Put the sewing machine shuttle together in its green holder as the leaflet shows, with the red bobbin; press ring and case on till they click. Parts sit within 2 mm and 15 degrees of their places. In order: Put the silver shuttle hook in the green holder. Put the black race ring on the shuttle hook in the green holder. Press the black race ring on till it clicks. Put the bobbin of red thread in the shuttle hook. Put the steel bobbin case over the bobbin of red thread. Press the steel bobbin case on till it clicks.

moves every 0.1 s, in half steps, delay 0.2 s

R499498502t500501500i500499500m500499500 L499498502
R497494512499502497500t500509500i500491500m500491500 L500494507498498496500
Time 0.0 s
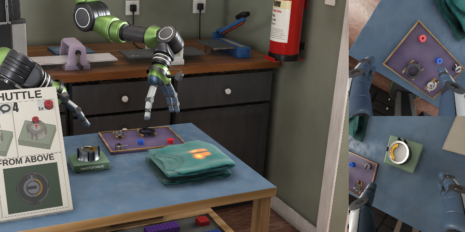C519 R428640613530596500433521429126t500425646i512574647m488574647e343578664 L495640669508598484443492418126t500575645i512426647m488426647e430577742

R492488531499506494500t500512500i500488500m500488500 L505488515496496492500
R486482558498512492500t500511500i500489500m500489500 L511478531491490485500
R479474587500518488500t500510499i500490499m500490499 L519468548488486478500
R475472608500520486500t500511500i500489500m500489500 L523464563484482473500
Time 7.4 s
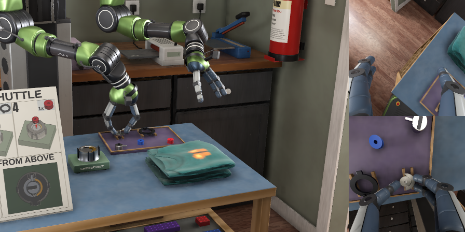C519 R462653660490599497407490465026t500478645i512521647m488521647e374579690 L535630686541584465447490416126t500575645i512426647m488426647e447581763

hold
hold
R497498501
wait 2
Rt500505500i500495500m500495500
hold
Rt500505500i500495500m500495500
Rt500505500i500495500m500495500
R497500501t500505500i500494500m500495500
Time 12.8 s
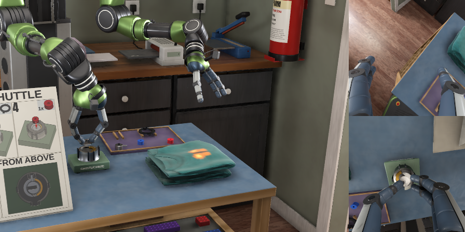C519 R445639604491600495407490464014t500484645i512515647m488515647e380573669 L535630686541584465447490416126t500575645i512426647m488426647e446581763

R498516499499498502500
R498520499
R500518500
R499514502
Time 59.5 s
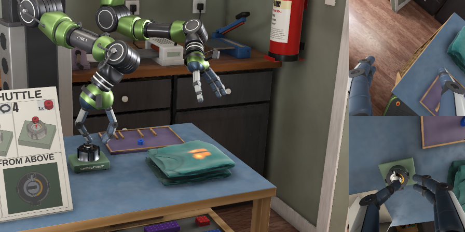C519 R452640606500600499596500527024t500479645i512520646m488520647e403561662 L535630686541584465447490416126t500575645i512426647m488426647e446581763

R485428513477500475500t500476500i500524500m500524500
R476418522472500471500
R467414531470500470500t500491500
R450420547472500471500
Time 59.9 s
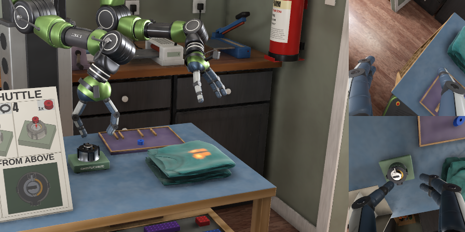C519 R451633606508599492596494528061t500460646i512538647m488538647e395568668 L535630686541584465447490416126t500575645i512426647m488426647e446581763

R436428562475500474500
R420452577477500475500
R416474581477500478500
R432492567481500480500
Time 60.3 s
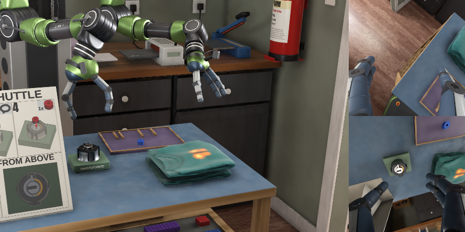C519 R445620612524594477594483529079t500451646i512548647m488548647e380577681 L535630686541584464447490416126t500575645i512426647m488426647e446581763

R454500544484500483500
R478502523488500488500
hold
hold
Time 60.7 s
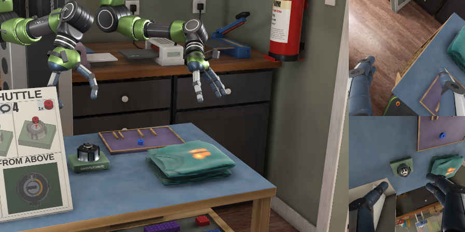C519 R434617623535588466592476532080t500451646i512548647m488548647e362581695 L535630686541584464447490416126t500575645i512426647m488426647e447581763

hold
R497498501
hold
hold
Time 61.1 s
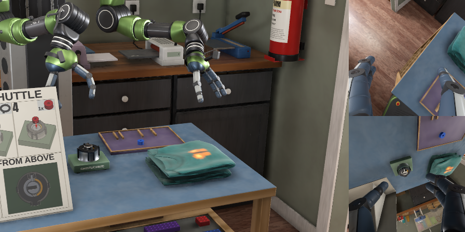C519 R434617623537586464591474532080t500451646i512548647m488548647e359581697 L535630685541584465447490416126t500575645i512426647m488426647e447581763

hold
hold
hold
hold
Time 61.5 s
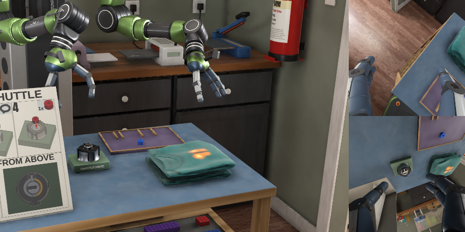C519 R433617623537586464591474532080t500451646i512548647m488548647e359581697 L535630686541584465447490416126t500575645i512426647m488426647e447581763

hold
hold
hold
hold
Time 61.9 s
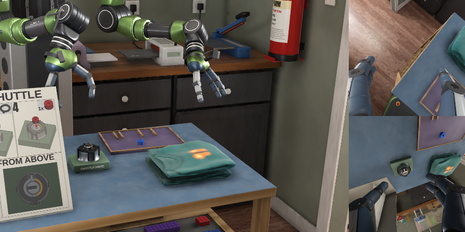C519 R433617623537586464591474532080t500451646i512548647m488548647e359581697 L535630686541584465447490416126t500575645i512426647m488426647e447581763

hold
hold
hold
hold
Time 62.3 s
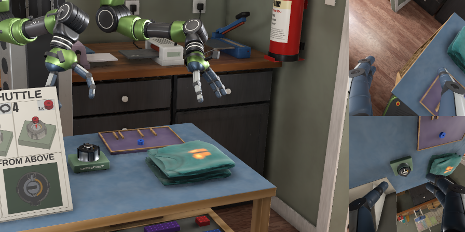C519 R433617623537586464591474532080t500451646i512548647m488548647e359581697 L535630686541584465447490416126t500575645i512426647m488426647e447581763

done
